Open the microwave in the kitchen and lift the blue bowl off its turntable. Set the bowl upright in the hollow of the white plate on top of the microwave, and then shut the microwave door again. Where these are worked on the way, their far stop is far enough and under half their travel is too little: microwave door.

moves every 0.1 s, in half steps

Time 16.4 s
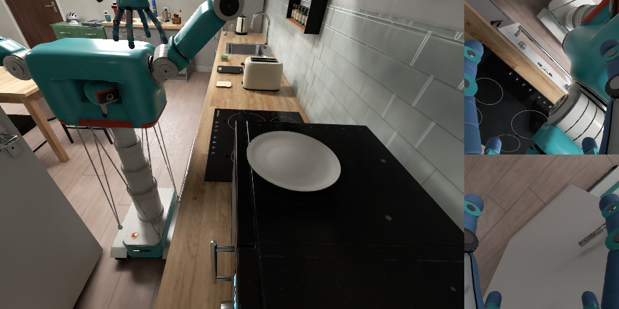C540 R222563382500600500600500502126t500427623i572500623m500572623r428500623e238525451 L432537426500600499400500498126t500573623i573500623m500427623r427500623e495510447

R500498500 L500498500t500499500i499500500m500501500r501500500
L501506492500498497500t500491500i491500500m500509500r509500500
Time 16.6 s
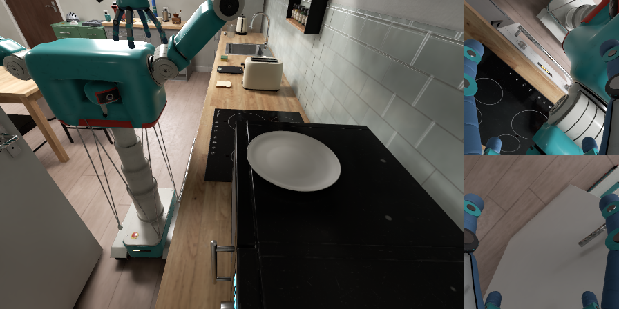C540 R222563382500600500600500502126t500427623i572500623m500572623r428500623e238525451 L432537426500600499400500498126t500572623i572500623m500428623r428500623e495510447

L502520477501496494500t500488500i488500500m500512500r512500500e500506477
L503536459499494493500t500489500i489500500m500511500r511500500
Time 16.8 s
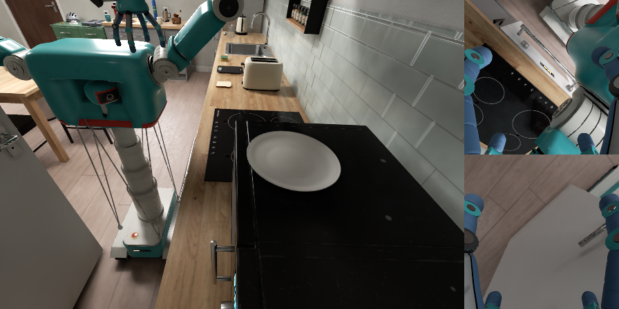C540 R222563382500600500600500502126t500427623i572500623m500572623r428500623e238525451 L432540422502600499400502496112t500563623i563500624m500437624r437500624e495511445

L503548441498492491500t500492500i489500500m500511500r511500500
L506558431496490488500t500494500i489500500m500511500r511500500
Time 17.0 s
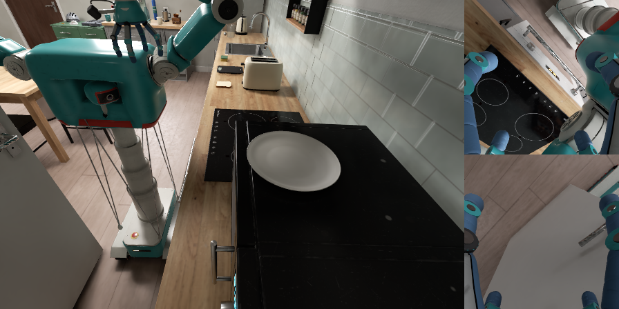C540 R222563382500600500600500502126t500427623i572500623m500572623r428500623e238525451 L433546415506600499400506493102t500558624i557500624m500443624r443500624e495511441

L508564424493490485500t500495500i489500500m500511500r511500500
L511568419490490485500t500495500i489500500m500511500r511500500
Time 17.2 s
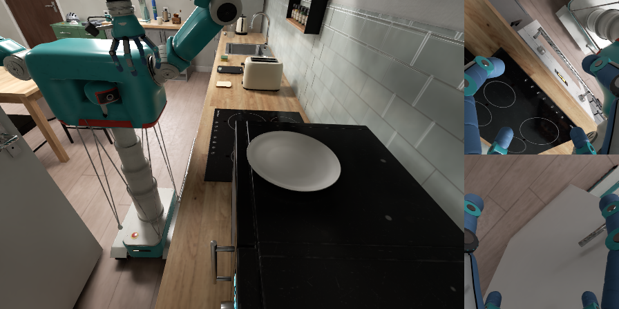C540 R222563382500600500600500502126t500427623i572500623m500572623r428500623e238525451 L434553407512599497401512488092t500555624i551500623m500449623r449500623e493512437

L513564415487490484500t500494500i496500500m500504500r504500500e484500461
L519560415485490484500t500492500i496500500m500504500r504500500
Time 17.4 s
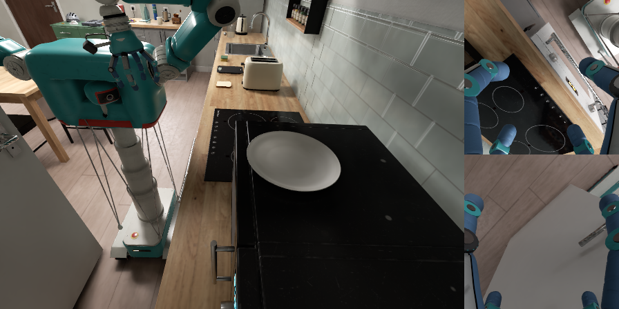C540 R222563382500600500600500502126t500427623i572500623m500572623r428500623e238525451 L436560397518598493403517484085t500551624i547500624m500453624r453500624e492512432

R500498503 L523556414483490483500t500491500i497500500m500503500r503500500
L532550412485492481500t500499500i491500499m500509499r509500499
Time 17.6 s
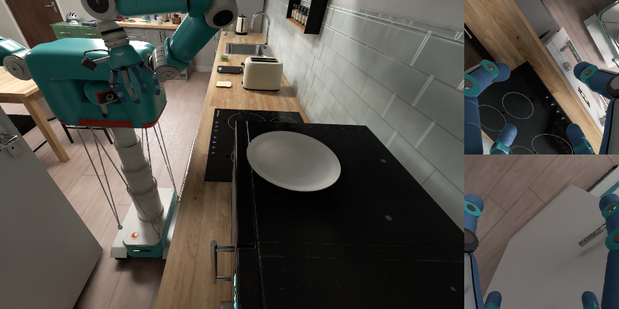C540 R222563382500600500600500502126t500427623i572500623m500572623r428500623e238525451 L439566387525596488405522479078t500546624i545500623m500455623r455500623e490513428

L536544411485492479500t500487498i474500494m500526494r526500494
L541540410485492479500t500500499i498500500m500502500r502500500e480508460
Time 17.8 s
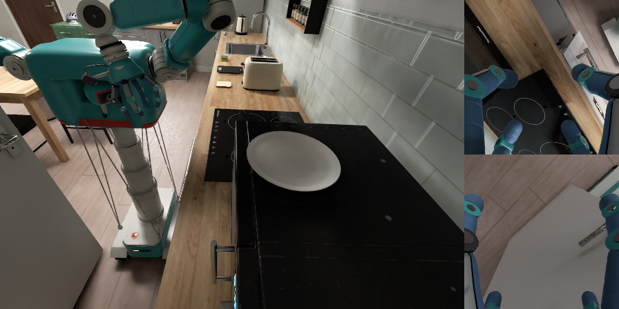C540 R222563382500600500600500502126t500427623i572500623m500572623r428500623e238525451 L443571378533593485408529475060t500541623i532500621m500468621r468500621e488514423

L542536409485494476500t500499500i506500501m500494501r494500501e477508459
L543534411485494476500i513500502m500487502r487500502e475512456
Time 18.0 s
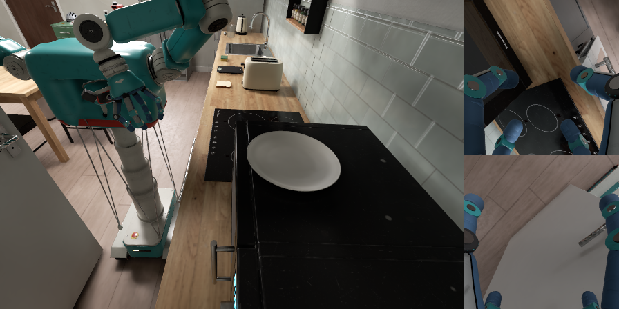C540 R222563382500600500600500502126t500427623i572500623m500572623r428500623e238525451 L448575368542589481411536471069t500543623i539500623m500461623r461500623e486515418

L546536411487494474500e473516455
L548536410487494474500e472518453
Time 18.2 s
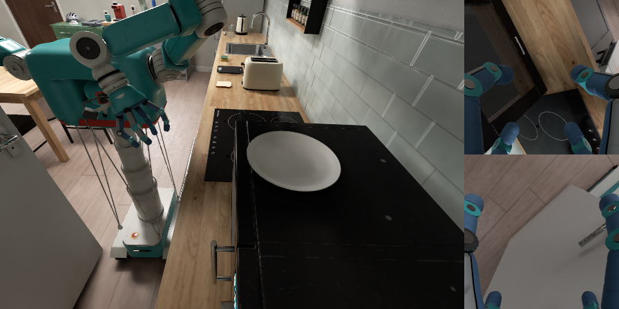C540 R222563382500600500600500502126t500427623i572500623m500572623r428500623e238525451 L454579358551583479416543467073t500544623i543500623m500457623r457500623e483517413

L546536411487494474500
L545538409485494476500
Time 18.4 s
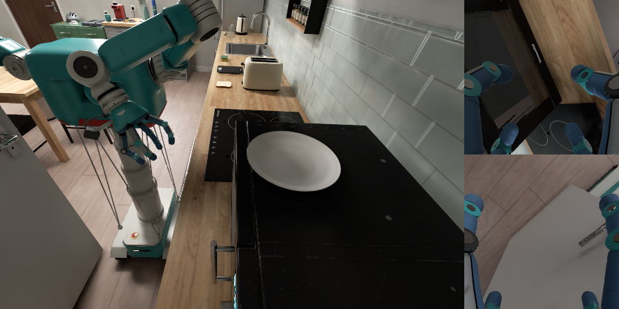C540 R222563382500600500600500502126t500427623i572500623m500572623r428500623e238525451 L459583348559577477421549463074t500544623i543500623m500457623r457500623e479519408

L543540411485494476500
L545542412485494476500
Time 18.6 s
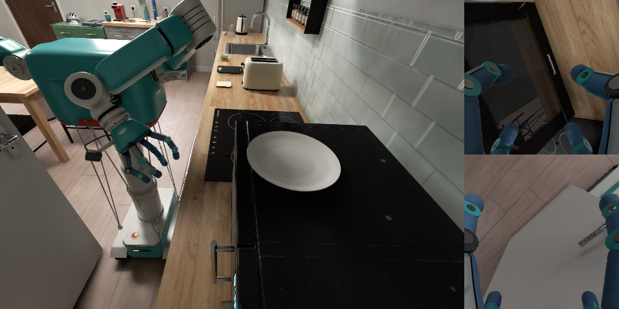C540 R222563382500600500600500502126t500427623i572500623m500572623r428500623e238525451 L464588338567570475427554458074t500544623i543500623m500457623r457500623e476523402

L545542412485494476500
L543544411485496476500
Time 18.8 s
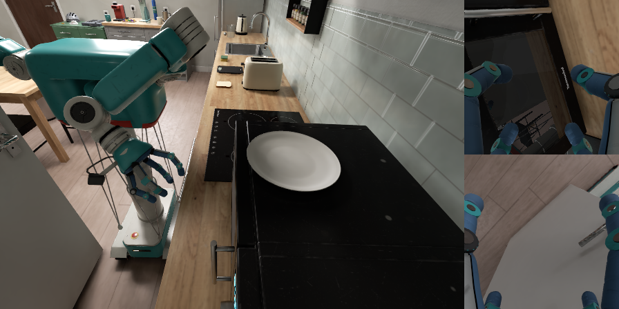C540 R222563382500600500600500502126t500427623i572500623m500572623r428500623e238525451 L469592328573562473433558453074t500544623i544500623m500457623r456500623e472528396

L542544412485496476500e453556448
L541542418485496479500e454560453
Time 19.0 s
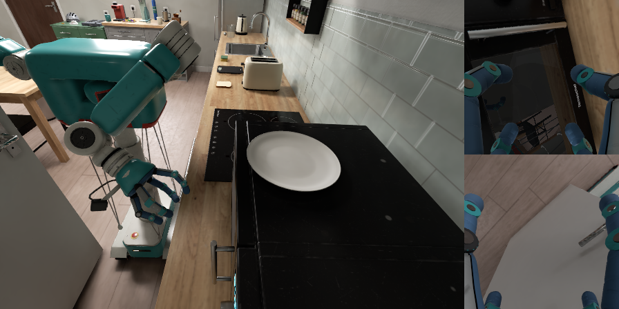C540 R222563382500600500600500502126t500427623i572500623m500572623r428500623e238525451 L474597319579554472440562449074t500544623i544500623m500457623r456500623e467534390

L535538425486496480500
L529532440487498484500
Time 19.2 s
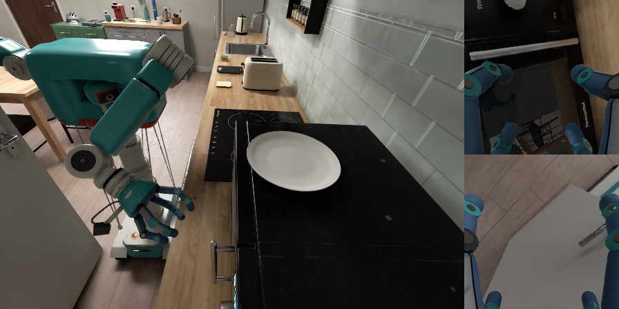C540 R222563382500600500600500502126t500427623i572500623m500572623r428500623e238525451 L478601311583547471445564446074t500544623i544500623m500457623r456500623e462541386

L522522454491500489500
L514510473495500494500
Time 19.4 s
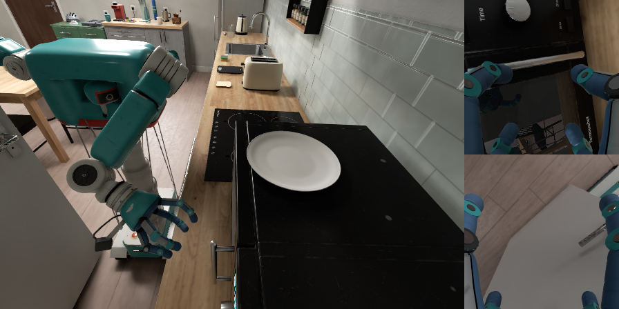C540 R222563382500600500600500502126t500427623i572500623m500572623r428500623e238525451 L480604307585543470448564444074t500544623i544500623m500457623r456500623e459547383

L505502491497500497500
hold
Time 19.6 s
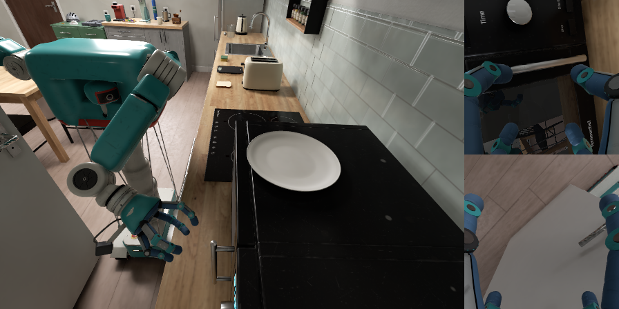C540 R222563382500600500600500502126t500427623i572500623m500572623r428500623e238525451 L481604306585542470448564443074t500544623i544500623m500457623r456500623e458548382

hold
hold
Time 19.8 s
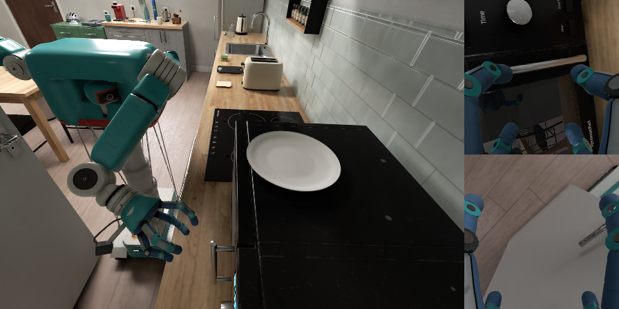C540 R222563382500600500600500502126t500427623i572500623m500572623r428500623e238525451 L481604306585542470448564443074t500544623i544500623m500457623r456500623e458548382

hold
L500496503
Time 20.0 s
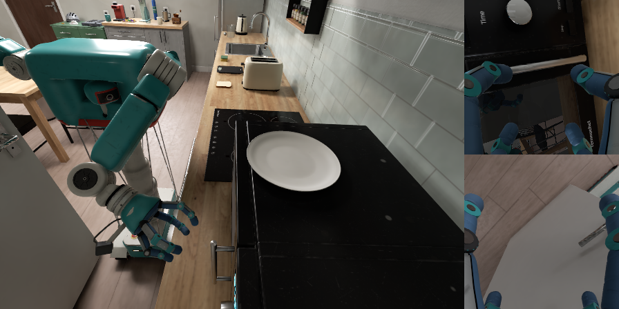C540 R222563382500600500600500502126t500427623i572500623m500572623r428500623e238525451 L481604306585542470448564443074t500544623i544500623m500457623r456500623e458548382

L501494504
hold
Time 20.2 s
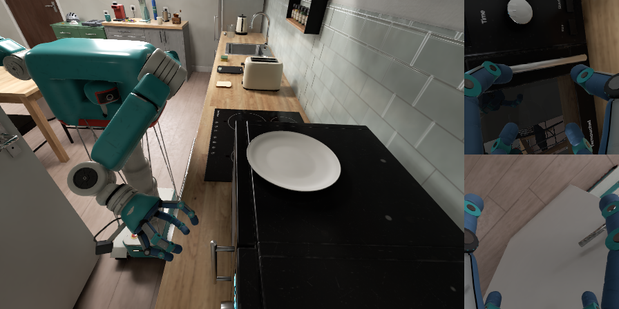C540 R222563382500600500600500502126t500427623i572500623m500572623r428500623e238525451 L481603306585542470448564443074t500544623i544500623m500457623r456500623e459548383

hold
L502498499t500499500i499500500m500501500r501500500
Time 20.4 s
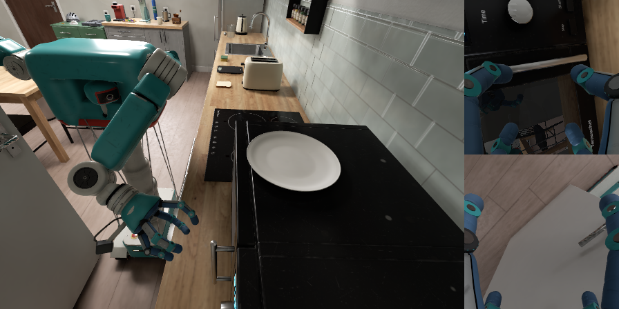C540 R222563382500600500600500502126t500427623i572500623m500572623r428500623e238525451 L481603306585542470448564443074t500544623i544500623m500457623r456500623e459548383

L515502490497500497500t500495500i495500500m500505500r505500500
L529506482498500494500e508534494
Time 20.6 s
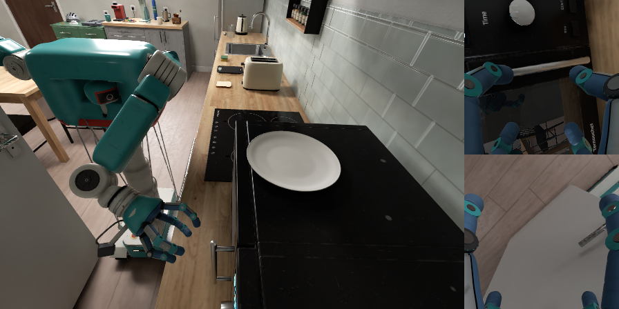C540 R222563382500600500600500502126t500427623i572500623m500572623r428500623e238525451 L483604305586541469449564443069t500541623i541500623m500459623r459500623e458549382

L541510474498500494500t500495500i495500500m500505500r505500500
L548512474498502494500t500495500i495500500m500505500r505500500
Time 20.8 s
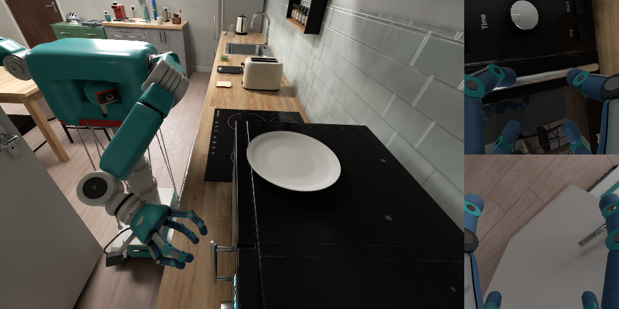C540 R222563382500600500600500502126t500427623i572500623m500572623r428500623e238525451 L488605302587539469451565442064t500538623i539500623m500461623r461500623e460554382

L542512476498502494500t500495500i495500500m500505500r505500500
L538510480498502494500t500494500i495500500m500505500r505500500
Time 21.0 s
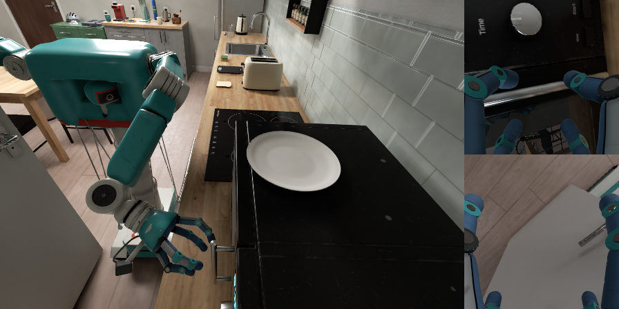C540 R222563382500600500600500502126t500427623i572500623m500572623r428500623e238525451 L492607299588537469452566442058t500535623i536500623m500464623r464500623e459557381

L531508488t500494500i495500500m500505500r505500500
L525506493t500494500i495500500m500505500r505500500
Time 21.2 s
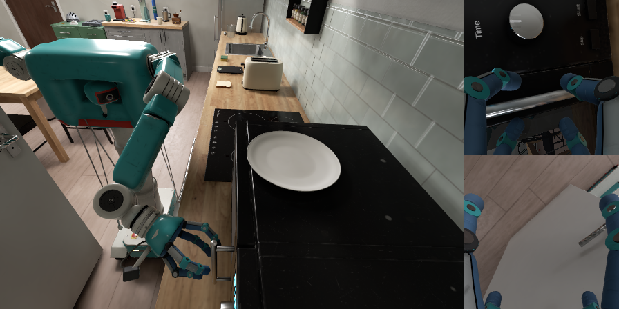C540 R222563382500600500600500502126t500427623i572500623m500572623r428500623e238525451 L496608298588536468452566442051t500531623i533500623m500467623r467500623e460560381

L521504494t500494500i495500500m500505500r505500500
L516504495t500494500i495500500m500505500r505500500
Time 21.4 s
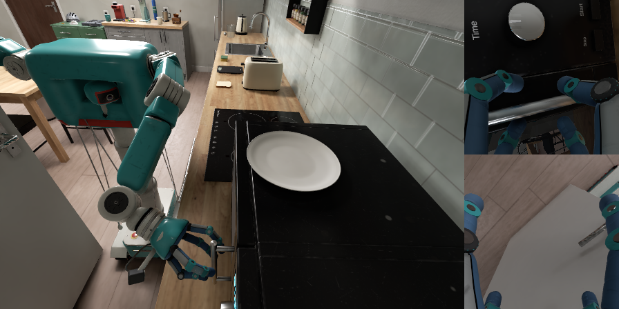C540 R222563382500600500600500502126t500427623i572500623m500572623r428500623e238525451 L498609297588536468452566442045t500528623i530500623m500470623r470500623e460562381

L513504497t500494500i495500500m500505500r505500500
L512502496t500494500i495500500m500505500r505500500
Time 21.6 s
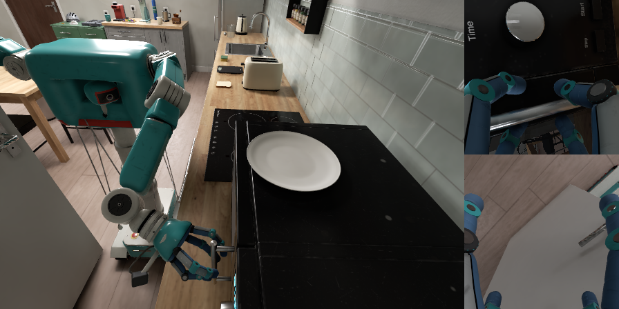C540 R222563382500600500600500502126t500427623i572500623m500572623r428500623e238525451 L499610297588536468452566442038t500524623i528500623m500472623r472500623e460563381

L510502497t500494500i495500500m500505500r505500500
L509502498t500494500i495500500m500505500r505500500
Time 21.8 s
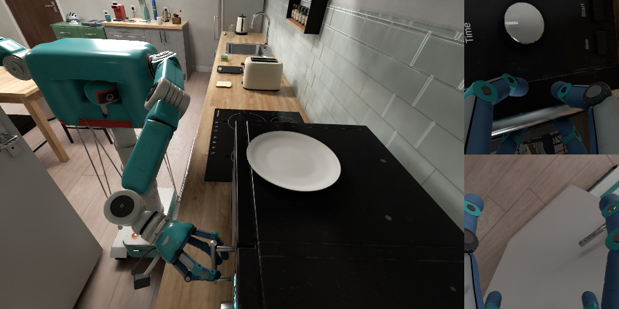C540 R222563382500600500600500502126t500427623i572500623m500572623r428500623e238525451 L500610296588536468452566443032t500520623i525500623m500475623r475500623e459564380

L509500498t500494500i495500500m500505500r505500500
L507498499t500494500i495500500m500505500r505500500
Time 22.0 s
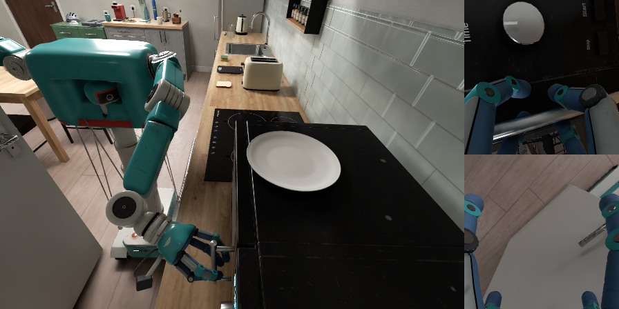C540 R222563382500600500600500502126t500427623i572500623m500572623r428500623e238525451 L501610296588536468452566442025t500517623i522500623m500478623r478500623e459565380

Lt500494500i495500500m500505500r505500500
Lt500494500i495500500m500505500r505500500
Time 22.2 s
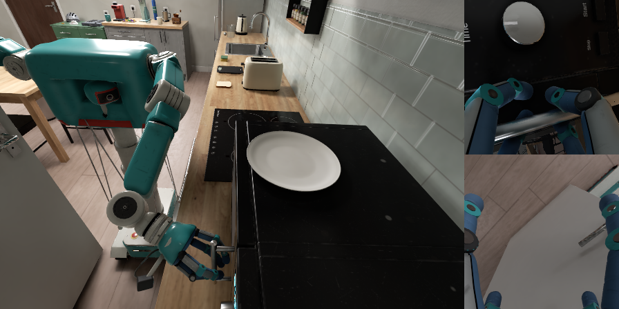C540 R222563382500600500600500502126t500427623i572500623m500572623r428500623e238525451 L501610296588536468452566442019t500513624i519500623m500481623r481500623e459565380

L501498502t500494500i495500500m500505500r505500500
Lt500494500i495500500m500505500r505500500
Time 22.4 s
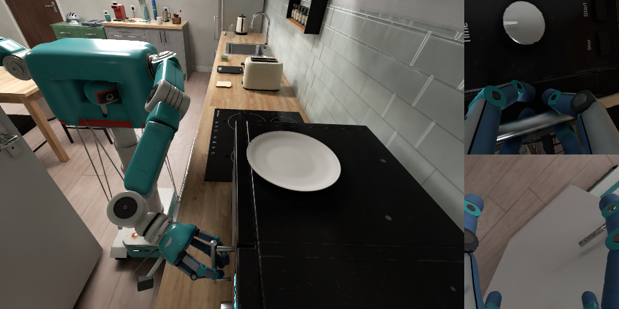C540 R222563382500600500600500502126t500427623i572500623m500572623r428500623e238525451 L502611296588536468452566442013t500510624i517500623m500483623r483500623e459566380

Lt500494500i495500500m500505500r505500500
Lt500494500i494500500m500506500r506500500
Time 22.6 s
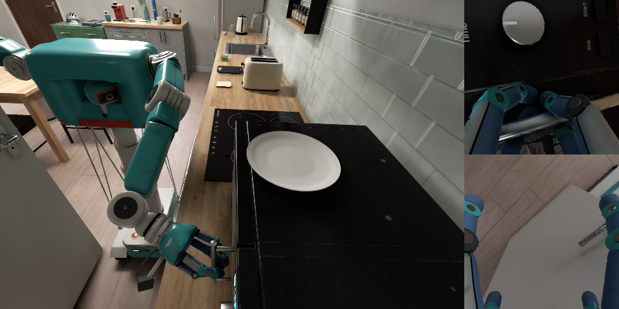C540 R222563382500600500600500502126t500427623i572500623m500572623r428500623e238525451 L502611296588536468452566442007t500506624i514500623m500486623r486500623e459566380

Li494500500m500506500r506500500
L500496503t500499499i494500500m500506500r506500500
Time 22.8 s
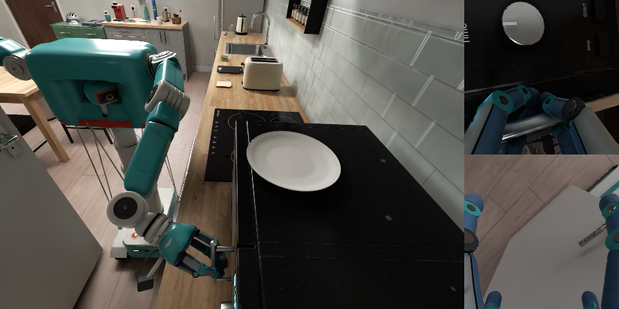C540 R222563382500600500600500502126t500427623i572500623m500572623r428500623e238525451 L502611296588536468452566442002t500505624i511500624m500489624r488500624e459566380

Li494500499m500506499r507500499
L500496503i493500499m500506499r508500499
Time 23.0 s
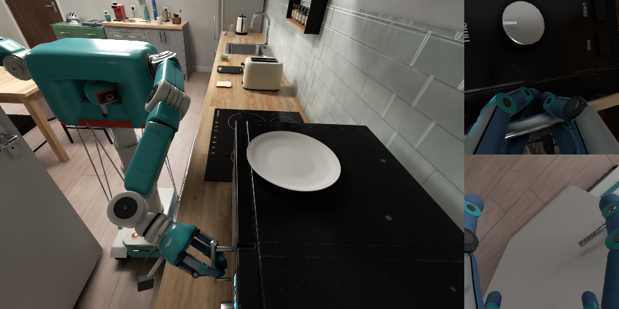C540 R222563382500600500600500502126t500427623i572500623m500572623r428500623e238525451 L502611296588536468452566442000t500506624i509500624m500492624r490500625e459566380

L488496504t500497499i496500498m500502499r504500498
L474496506t500485491i480500487m500518488r521500486
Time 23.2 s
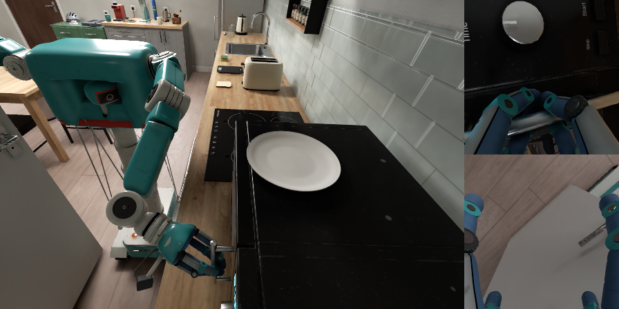C540 R222563382500600500600500502126t500427623i572500623m500572623r428500623e238525451 L501610296588536468452566442000t500506624i509500624m500493623r490500625e459565380

L455496508500502503500t500474481i467500471m500532472r535500470
L429496514t500468471i461500458m500537460r541500456
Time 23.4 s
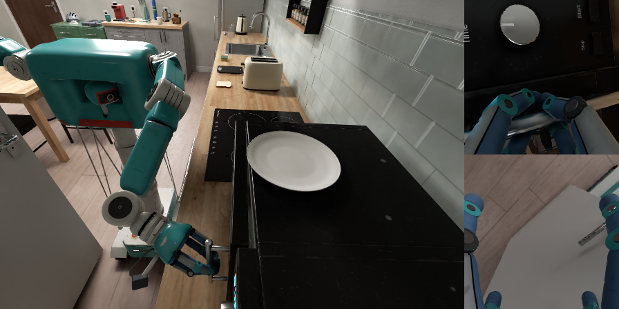C540 R223563382499600500600501502126t500427623i572500623m500572623r428500623e238525451 L496611296587537467451566443000t500504623i507500623m500496621r493500623e459564380

L407494522501504502500r539500458
L416494527501504502500t500474478i467500469m500531471r534500468
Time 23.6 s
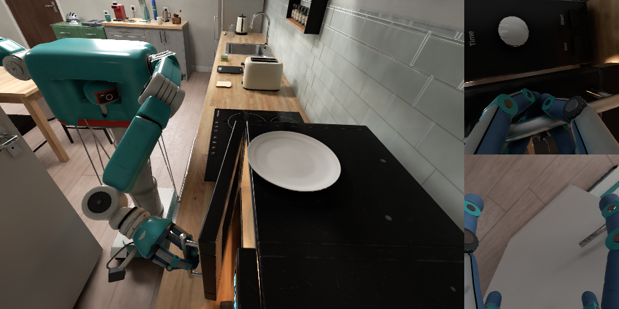C540 R222563382500600500600500502126t500427623i572500623m500572623r428500623e238525451 L486611298587537466450566444000t500504623i506500622m500496621r494500623e457561380

L423498532501506502500t500475480i468500471m500530473r533500470
L424498536501508502500t500472477i465500466m500533468r535500465
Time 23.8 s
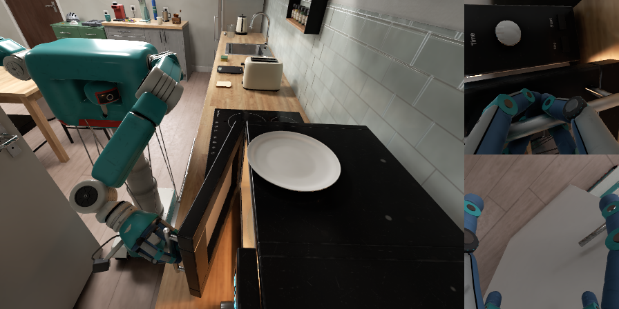C540 R223563382500600500600500502126t500427623i572500623m500572623r428500623e238525451 L478611301585537464448566445000t500504623i506500622m500496621r494500623e455557380

L426496539501508502500t500470473i462500461m500535463r538500460
L436496539501508502500
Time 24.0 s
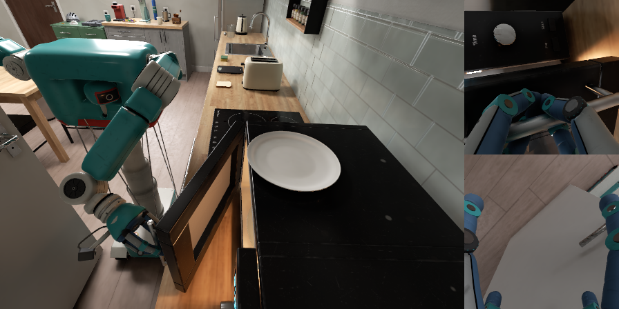C540 R222563382500600500600500502126t500427623i572500623m500572623r428500623e238525451 L469610305584538461446566447000t500504623i506500622m500496621r494500623e454554380

L452498533501506502500
L467498526501504502500
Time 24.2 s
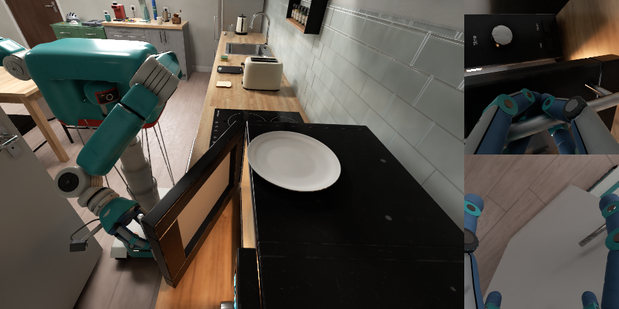C540 R222563382500600500600500502126t500427623i572500623m500572623r428500623e238525451 L464611307583538459444565449000t500504623i506500622m500496621r494500623e454552381

L483498517
hold
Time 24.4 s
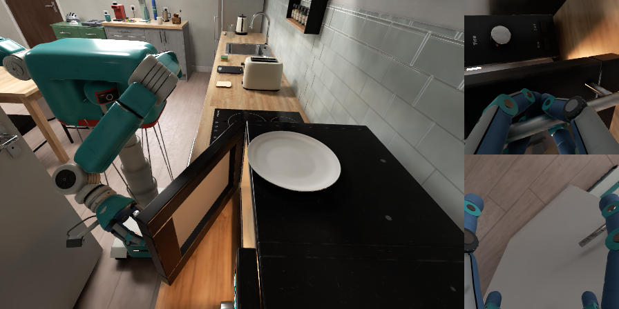C540 R222563382500600500600500502126t500427623i572500623m500572623r428500623e238525451 L462611308582539459444565449000t500504623i506500622m500496621r494500623e453551381

L505498503500500500500
hold
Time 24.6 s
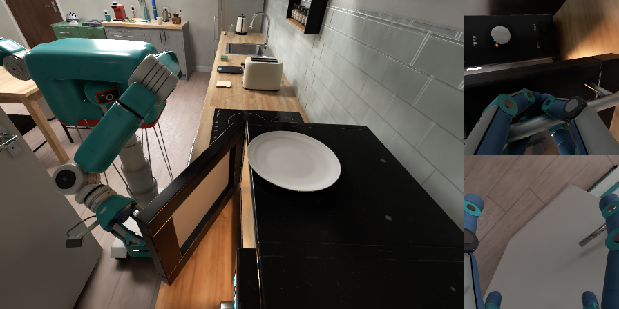C540 R222563382500600500600500502126t500427623i572500623m500572623r428500623e238525451 L463611308582539459444565449000t500504623i506500622m500496621r494500623e453551381

L505496503t500471474i463500462m500534464r537500461
L504496505t500480483i472500475m500525477r528500474
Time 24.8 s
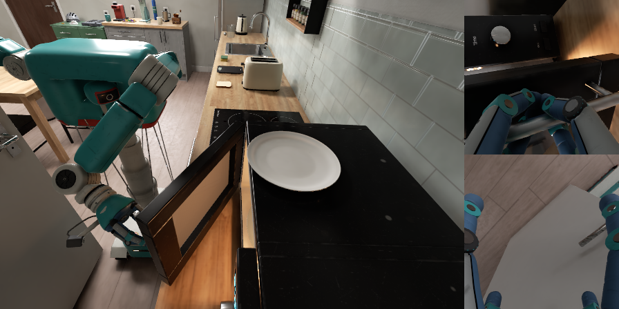C540 R222563382500600500600500502126t500427623i572500623m500572623r428500623e238525451 L463611308582539459444565449000t500504623i506500622m500496621r494500623e453551381

L502496506t500502495i496500493m500502495r505500493
Lt500517500i515500501m500483502r485500500
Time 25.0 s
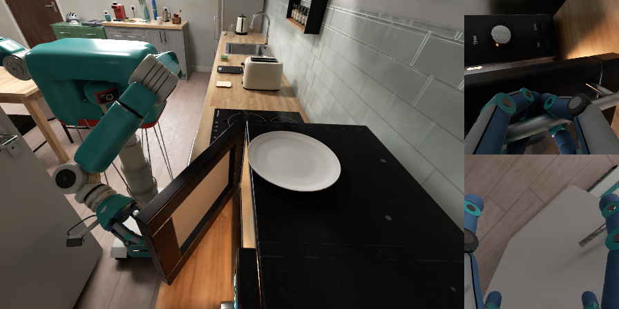C540 R222563382500600500600500502126t500427623i572500623m500572623r428500623e238525451 L463610309583539459444565449000t500506621i508500621m500495620r492500621e453551381

Lt500520501i517500501m500481503r483500501
hold
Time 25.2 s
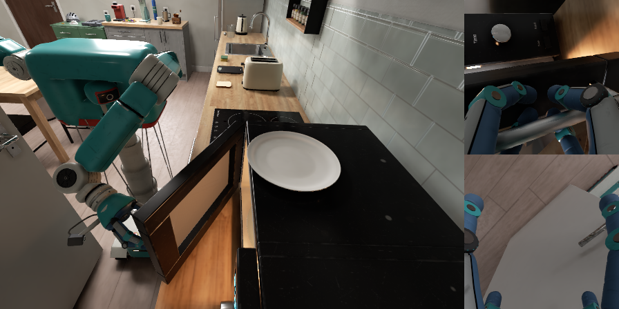C540 R222563382500600500600500502126t500427623i572500623m500572623r428500623e238525451 L463610309583539459444565449024t500520623i518500622m500483622r482500622e453551381

Lt500507501
L498496501i504500501
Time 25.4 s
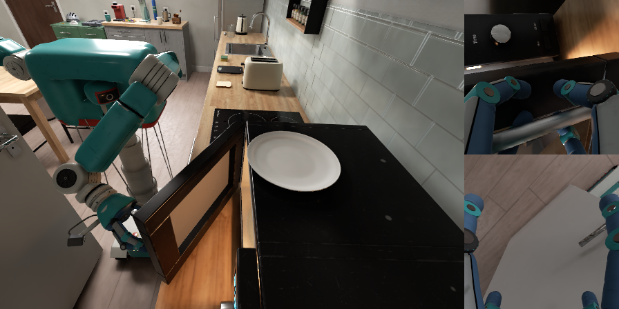C540 R222563382500600500600500502126t500427623i572500623m500572623r428500623e238525451 L463610309583539459444565449033t500524623i523500623m500478623r477500623e453551381

L495496504m500498500
L485490510
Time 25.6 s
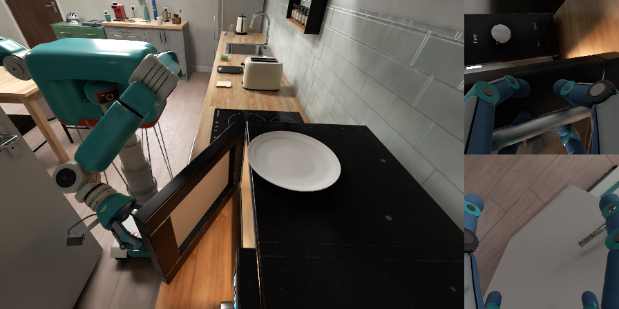C540 R222563382500600500600500502126t500427623i572500623m500572623r428500623e238525451 L462610309583539459444565449034t500524623i524500623m500477623r476500623e453551381

L471482515
L462476520
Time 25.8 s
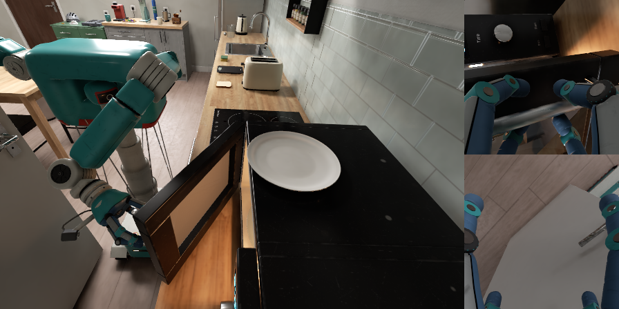C540 R222563382500600500600500502126t500427623i572500623m500572623r428500623e238525451 L458608311582539459444565449034t500524623i524500623m500476623r476500623e452549381

L462472523500500503500
L465458523502502506500
